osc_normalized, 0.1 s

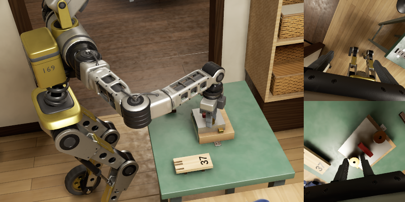R 386 -475 903, 0 0 -100, 79 62 0, 33. L 360 183 1136, 0 0 -100, 0 -100 0, 110. Camera -181 -1343 1873, 29 71 -64, 90 -43 -7

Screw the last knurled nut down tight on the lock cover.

[0.000, 0.000, 0.000, 0.000, 0.000, 0.339, 0.41, 0.000, 0.000, 0.000, 0.000, 0.000, 0.000, -1.00]
